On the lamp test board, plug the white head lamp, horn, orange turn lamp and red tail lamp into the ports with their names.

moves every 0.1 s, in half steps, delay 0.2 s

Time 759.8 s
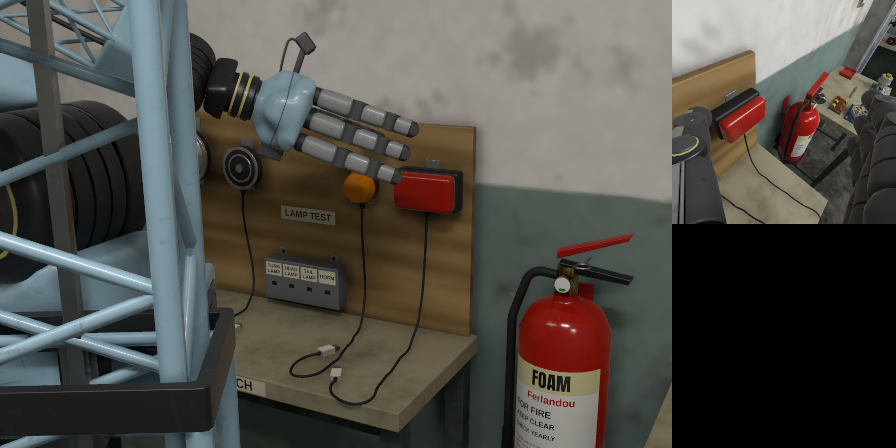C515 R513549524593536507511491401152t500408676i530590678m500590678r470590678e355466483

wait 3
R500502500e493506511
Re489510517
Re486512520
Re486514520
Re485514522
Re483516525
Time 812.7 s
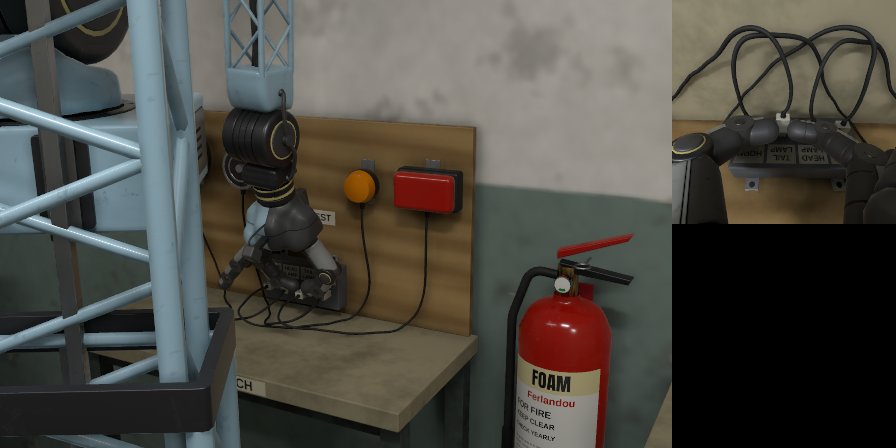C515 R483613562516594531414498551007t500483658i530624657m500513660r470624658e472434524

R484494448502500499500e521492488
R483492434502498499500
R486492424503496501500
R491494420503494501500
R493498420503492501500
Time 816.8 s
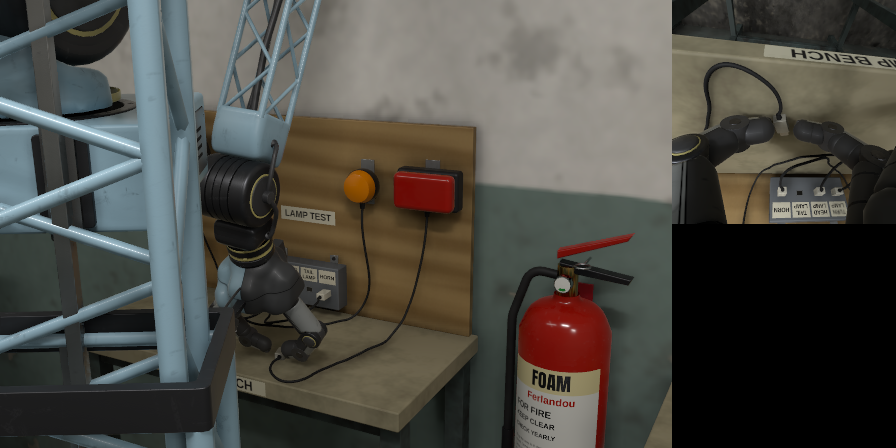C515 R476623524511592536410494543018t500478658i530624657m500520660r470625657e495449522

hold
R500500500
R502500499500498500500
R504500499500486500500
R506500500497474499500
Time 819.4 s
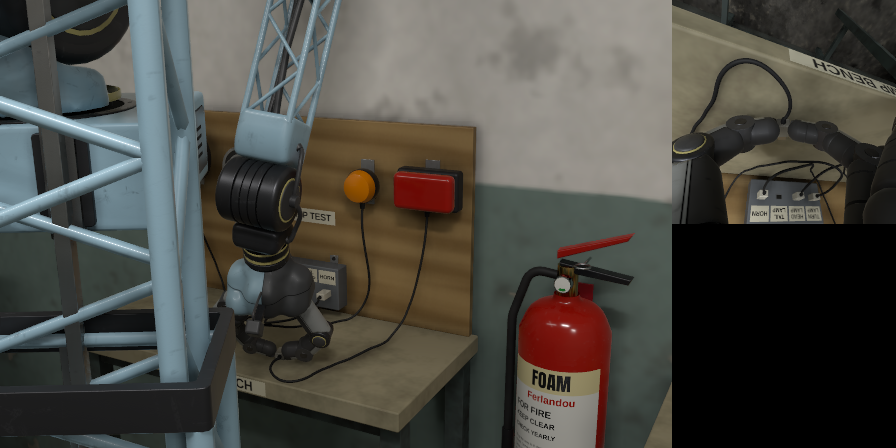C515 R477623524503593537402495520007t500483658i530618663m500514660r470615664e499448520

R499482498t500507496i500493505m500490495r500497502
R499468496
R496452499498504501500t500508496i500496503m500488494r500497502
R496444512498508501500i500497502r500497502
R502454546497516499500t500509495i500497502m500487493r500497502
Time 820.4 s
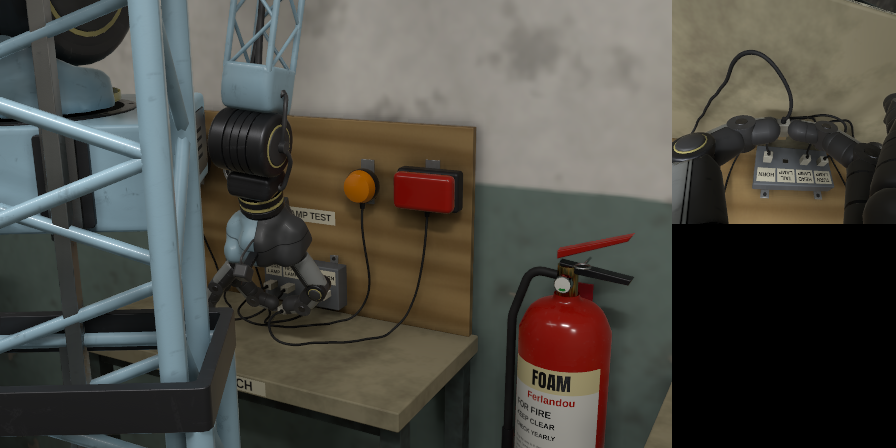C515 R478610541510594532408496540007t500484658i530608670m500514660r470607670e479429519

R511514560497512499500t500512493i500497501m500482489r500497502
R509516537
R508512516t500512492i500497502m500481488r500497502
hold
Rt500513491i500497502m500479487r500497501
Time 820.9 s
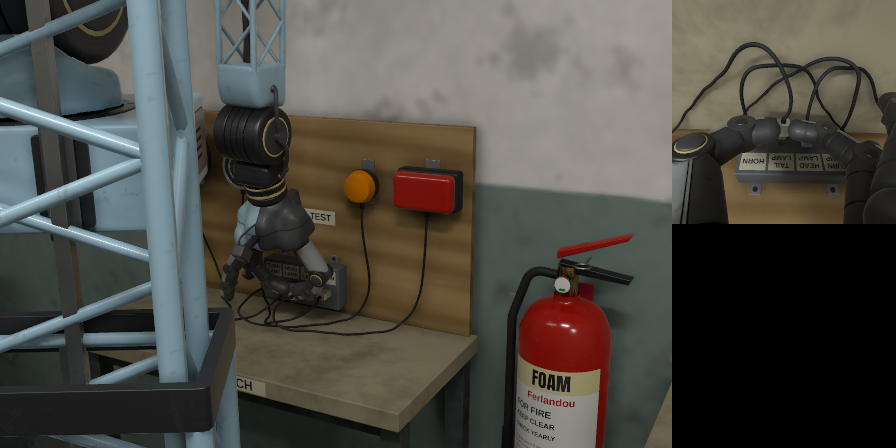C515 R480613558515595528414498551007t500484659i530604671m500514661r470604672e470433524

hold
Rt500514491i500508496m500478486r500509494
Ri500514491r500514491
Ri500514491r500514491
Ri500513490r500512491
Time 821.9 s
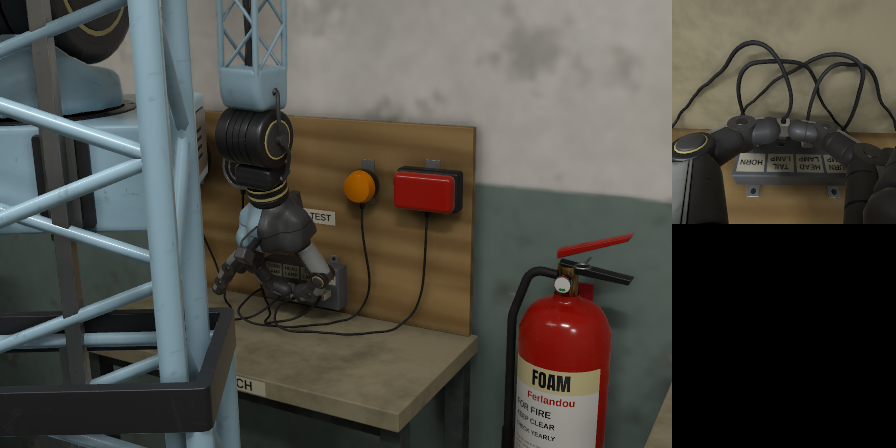C515 R480613558515595528414498551007t500484659i530623658m500514661r470621660e470433524

hold
R503500503501498502500
R506498506504498505500
R509498507504498505500
R509498507503498503500
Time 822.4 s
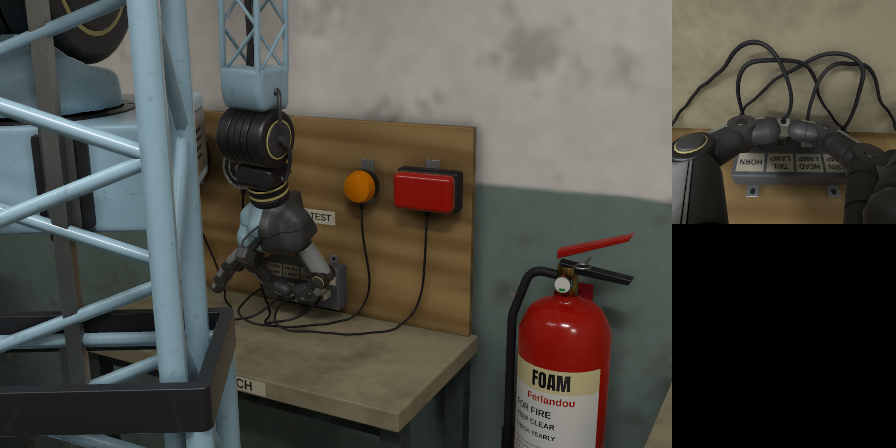C515 R481613558513595529413497550007t500484659i530624657m500514661r470624657e474433523

R505498509
R505500509501500502500
R505500507
hold
R503500508
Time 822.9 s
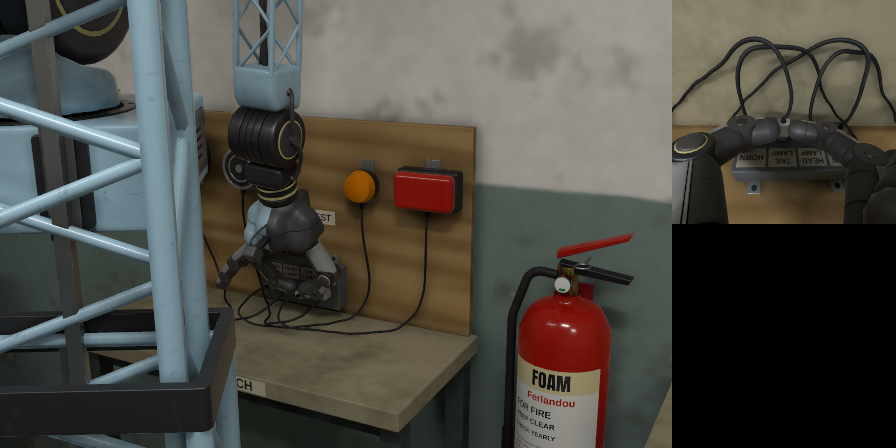C515 R482613560511595531413494549006t500484659i530624657m500514661r470624657e478433522

R505500507
R505500509
hold
R505500509
R505500509
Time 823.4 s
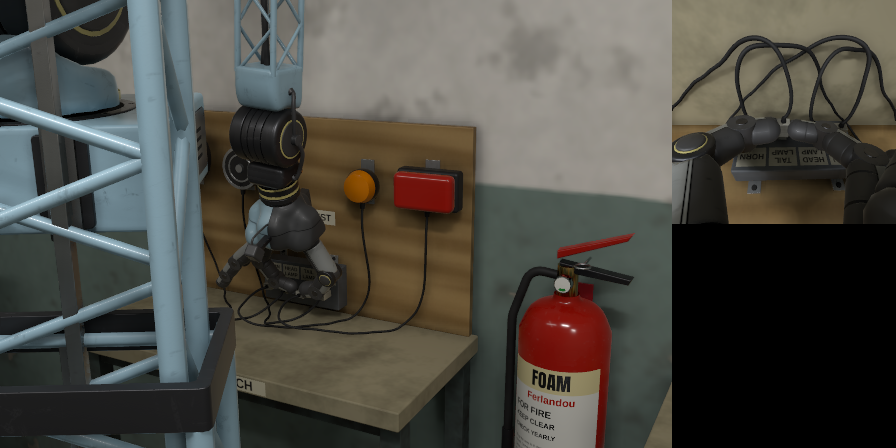C515 R482613560511595531413494549006t500484659i530624657m500514661r470624657e478433522

R506500511
hold
R506500511
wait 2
R504500505t500507496m500488494
R500500500t500501500m500499500
Rt500499500m500501500
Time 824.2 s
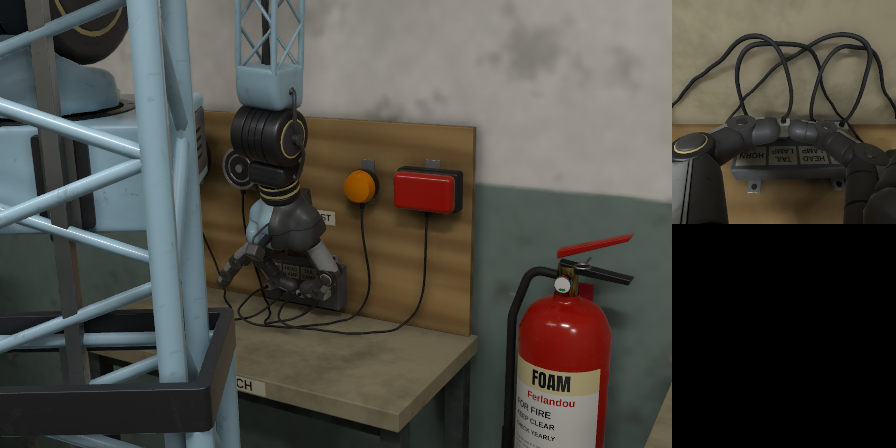C515 R483613561511595530413494549007t500484659i530624657m500514661r470624657e478433522

hold
Rt500498500m500502500
R499500498t500498500m500502500
R497500492504500492500t500495500m500504500
R494502489508498487500
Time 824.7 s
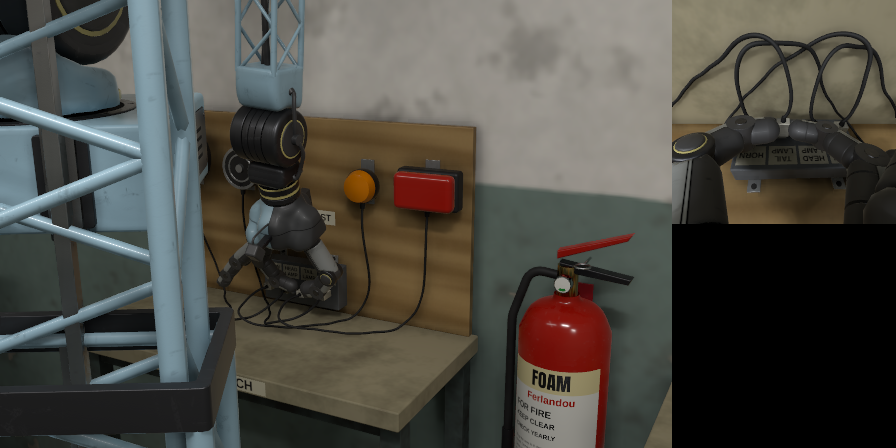C515 R483613561511594531413494549009t500483659i530624657m500515661r470624657e478433522

R492506488510498486500t500498499i500501500
R494508489508500487500
Rm500500499
hold
hold
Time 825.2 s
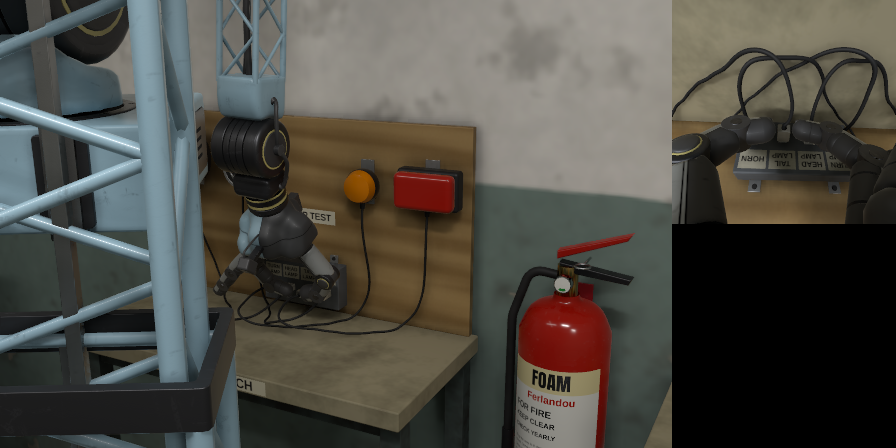C515 R482614559520591537413500549016t500479658i530625657m500519661r470624657e470436526

hold
Rt500502500m500498500
Rt500505500m500495500
hold
Rt500504500m500495500
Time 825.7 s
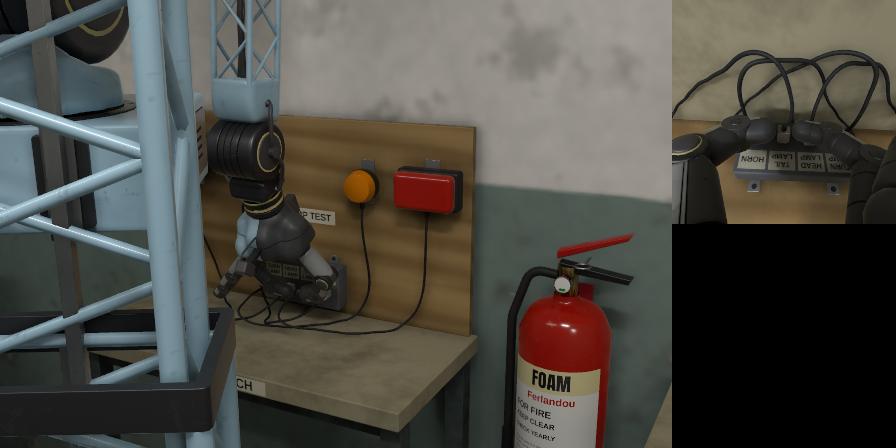C515 R481614559521591537413500549014t500480658i530625657m500517660r470624657e470436526

Rt500504500m500495500
Rm500495500
Rt500504500m500495500
Rt500504500m500495500
Rt500501500m500495500
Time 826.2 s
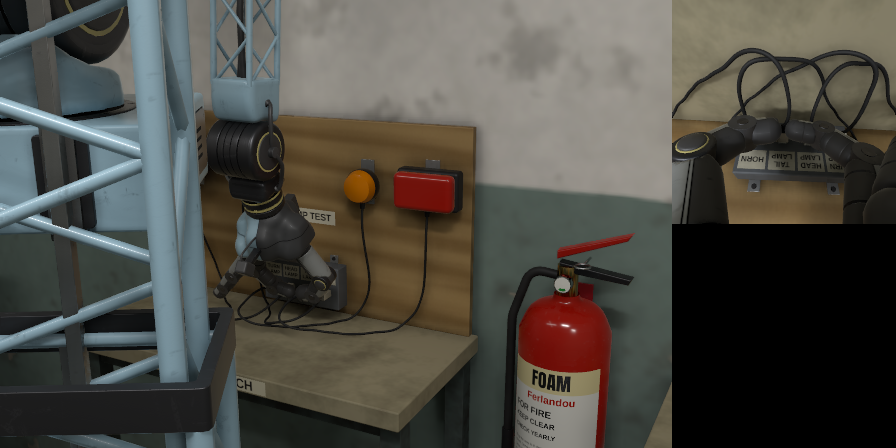C515 R481614559521591537413500549001t500486658i530624657m500510660r470624657e470436526

Rt500499499m500494499
Rt500502499m500496498
R501500502t500508496i500498502m500490493r500496503
R503498503t500513492i500494505m500483487r500493506
R506500511t500517489i500491508m500477482r500492506
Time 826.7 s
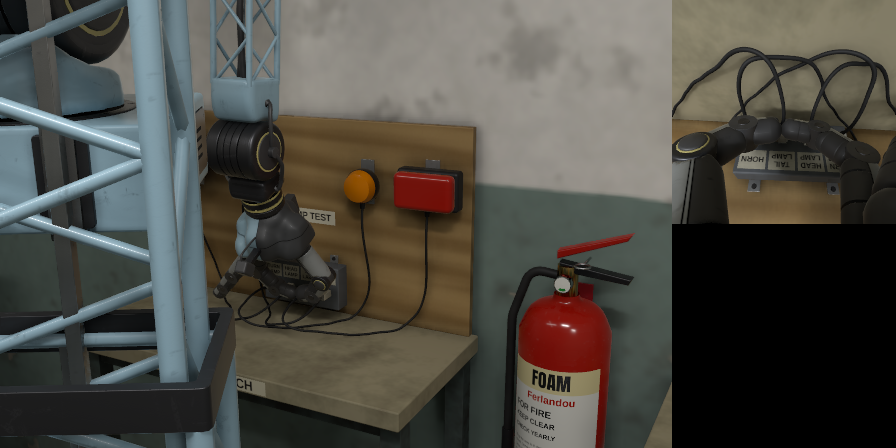C515 R481614559521591537413500549000t500486659i530624657m500507661r470624657e470436526

R509500518i500492507r500492506e508502499
R510502522t500516490i500492506m500478484r500492506
R513502525t500513492i500493505m500480487r500492505
R515502531t500511494m500484490r500492505
R517502534t500509495i500502498m500487492r500492505
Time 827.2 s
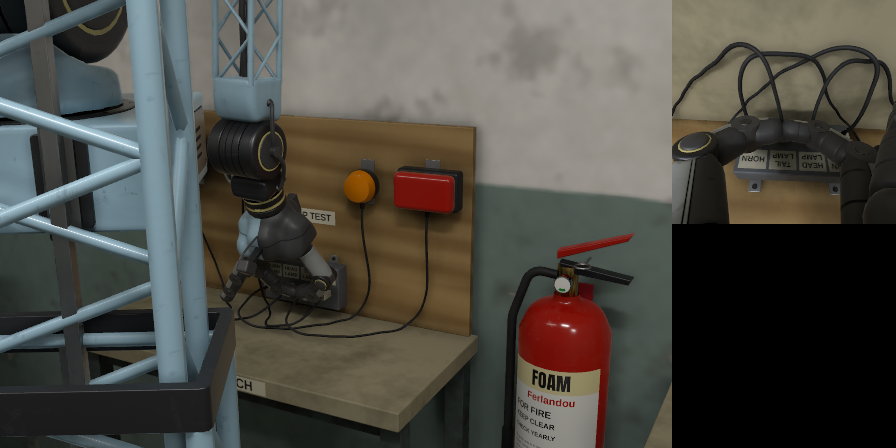C515 R482614559520591536413500549000t500488658i530612668m500506660r470612666e471436526

R517502534t500506497i500506496m500490495r500496503
R517502534t500504498i500509494m500494497r500501500
Rt500503499i500510493m500495498r500506496
Ri500508494r500508495
Ri500506495r500507495
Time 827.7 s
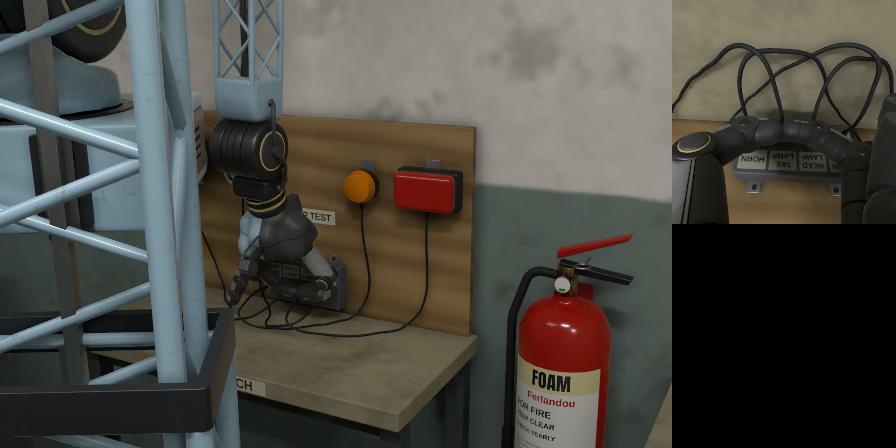C515 R482614560520591536413500549000t500488656i530612668m500508659r470606671e471436526

Rr500505496
R508496512t500501501i500503497m500495498r500504497
R498486494t500496502i500505496m500503500r500507495
R490462478t500491502i500509492m500509500r500509493
R480434462t500490502m500511500r500508493
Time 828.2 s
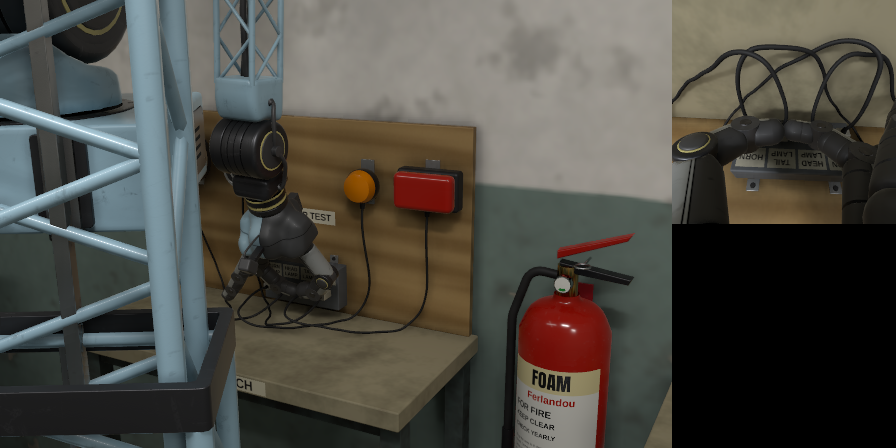C515 R482613560521591537413500549000t500488656i530616665m500509660r470615664e470435526

R474422456t500492500i500505496e478424455
R474424456t500496500i500505496r500503498e476424451
R476430458e472430451
R477436459e472438453
R482450466
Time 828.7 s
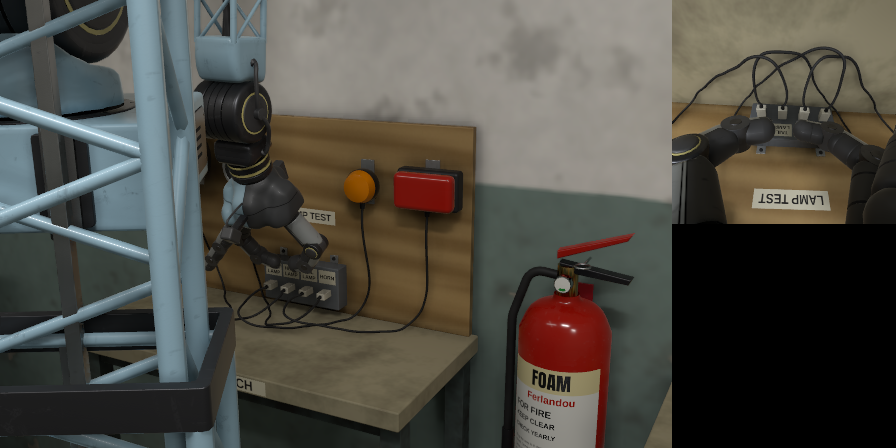C515 R477596550521591537413500549018t500478658i530624658m500520660r470625656e464416514

R487462475
R493478486
hold
hold
hold
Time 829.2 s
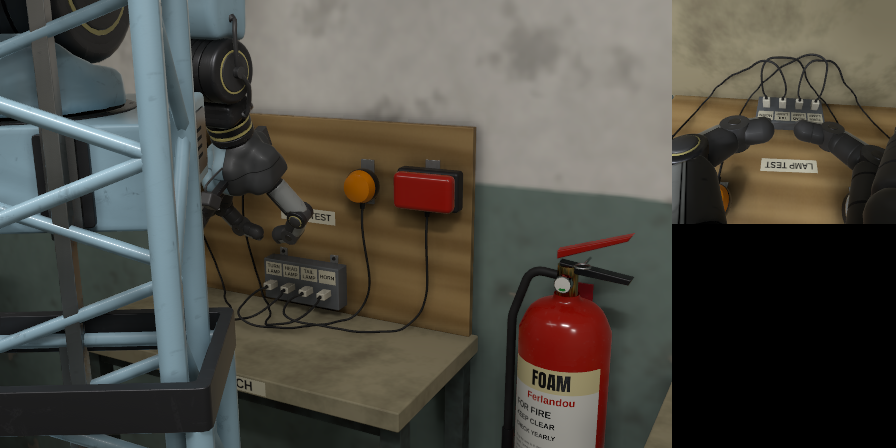C515 R473585543521591537413500549019t500478658i530623658m500520660r470625657e460408507

hold
hold
hold
R500500500
hold
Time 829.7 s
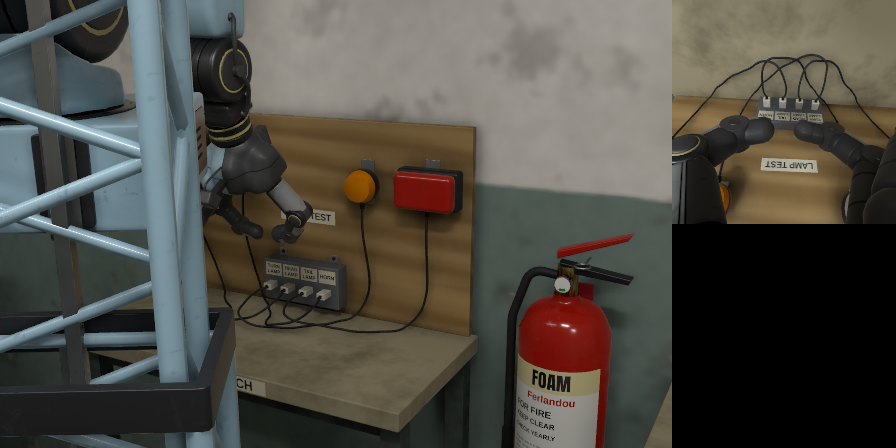C515 R473585544521591537413500549019t500478658i530623658m500520660r470625657e460408507

hold
hold
hold
hold
hold
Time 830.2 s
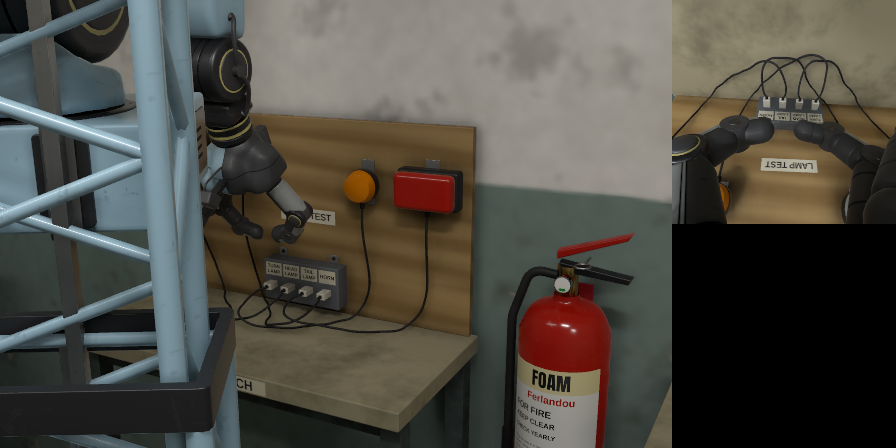C515 R473585544521591537413500549019t500478658i530623658m500520660r470625657e460408507

hold
hold
hold
hold
hold
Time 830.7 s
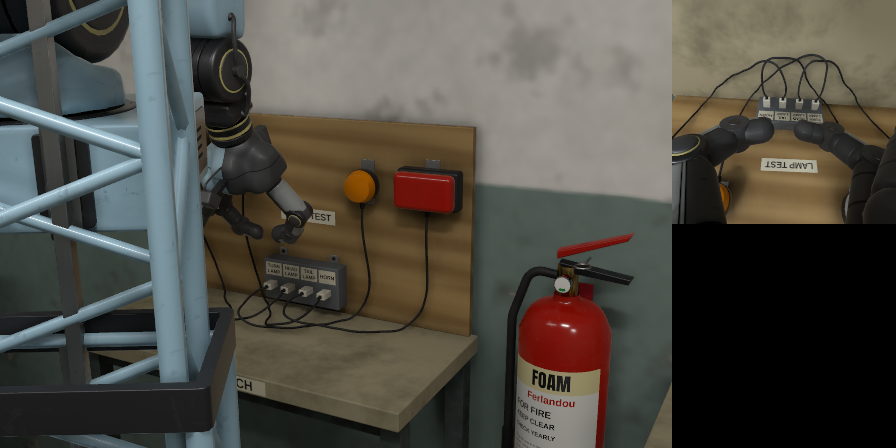C515 R473585544521591537413500549019t500478658i530623658m500520660r470625657e460408507

done
